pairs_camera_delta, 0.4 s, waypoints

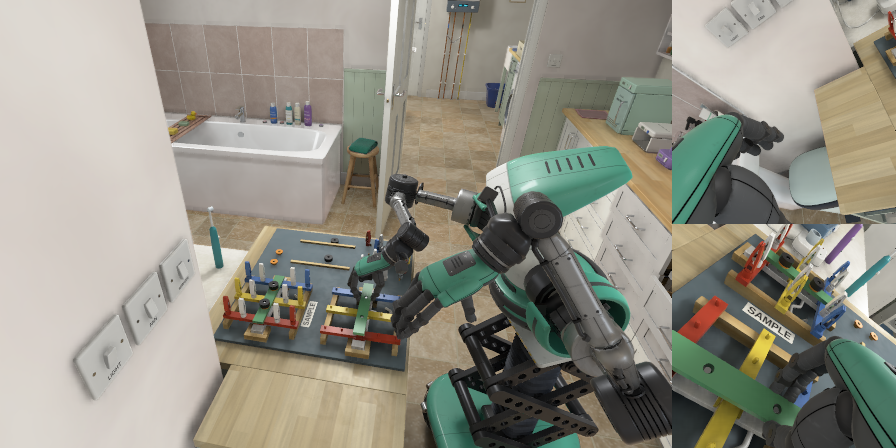R 81 195 1115, -3 87 49, -98 -12 17, 22, tips 16 27 124, 25 64 126, 6 64 125, -10 43 56, -22 42 51. L 155 148 642, -1 85 53, 100 -4 8, 96, tips 15 12 123, 21 -106 124, 4 -106 125, -13 -107 122, -28 -104 102. Base. Camera 831, 1 -85 -53

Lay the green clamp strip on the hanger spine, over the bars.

R: position x=+0 y=+10 z=+5 grip=-15 thumb thumb_x=+4 thumb_y=+29 thumb_z=-10 index index_x=-3 index_y=-16 index_z=-5 middle middle_x=+0 middle_y=-11 middle_z=-5 ring ring_x=+0 ring_y=+0 ring_z=+0 little little_x=+1 little_y=-1 little_z=+1 | L: position x=+0 y=+0 z=+0 | base forward=+0 left=+0 turn_left=+0.0
